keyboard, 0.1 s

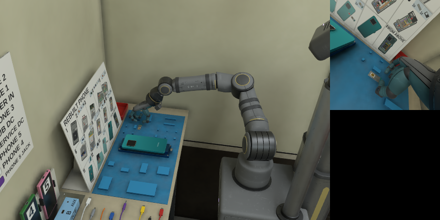R -88 915 1217, -2 99 -13, -97 1 23, 12, tips 15 22 91, 15 57 91, 5 36 62. Base. Camera 928, 2 57 82, 100 -3 0

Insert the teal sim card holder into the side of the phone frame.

> d1 f4
